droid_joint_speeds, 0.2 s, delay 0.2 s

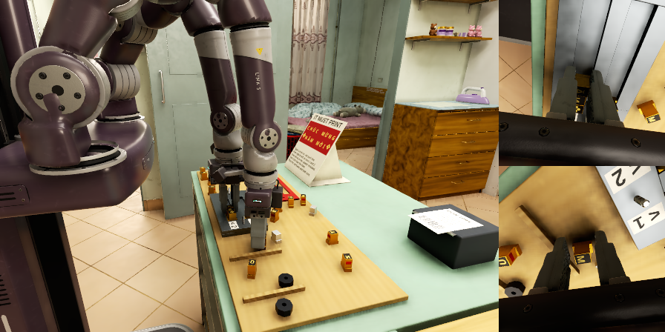R joints -6 27 39 106 0 8 28, 360 -160 35, -1 0 -100, 38 92 0, 32. L joints -39 33 29 104 0 13 -51, 323 -24 46, -1 0 -100, 100 0 -1, 17. Torso joints 687. Base. Camera 204 -662 375, 25 91 -32, 97 -26 0

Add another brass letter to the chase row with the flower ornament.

[-0.01, -0.01, 0.01, 0.01, -0.03, -0.03, 0.02, 0.66, 0.01, 0.00, 0.00, 0.00, 0.00, 0.00, 0.02, 1.00, 0.000, 0.000, 0.000, 0.00]
